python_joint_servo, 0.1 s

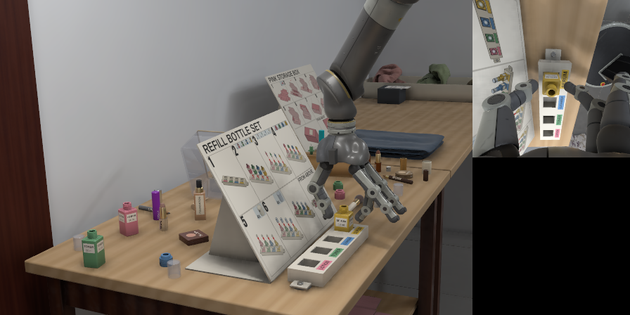R joints -70 43 -43 112 28 52 130, 462 288 71, -3 -2 -100, -78 -62 3, 49, tips 0 -37 176, 30 118 163, 0 35 178, -30 118 162. Torso joints 747. Base. Camera -742 1059 543, 89 -38 -24, -40 -91 -3
arm.servo_j([-1.230, 0.752, -0.757, 1.948, 0.494, 0.908, 2.271])
arm.gripper.move(0.049)
arm.move_thumb(0.000, -0.037, 0.176)
arm.move_index(0.030, 0.118, 0.163)
arm.move_middle(0.000, 0.035, 0.178)
arm.move_ring(-0.030, 0.118, 0.162)
torso.move(0.747)
base.move(0.000, 0.000, 0.000)

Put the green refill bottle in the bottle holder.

arm.servo_j([-1.256, 0.696, -0.794, 1.943, 0.415, 0.964, 2.264])
arm.gripper.move(0.050)
arm.move_thumb(0.000, -0.038, 0.175)
arm.move_index(0.030, 0.123, 0.159)
arm.move_ring(-0.030, 0.124, 0.157)
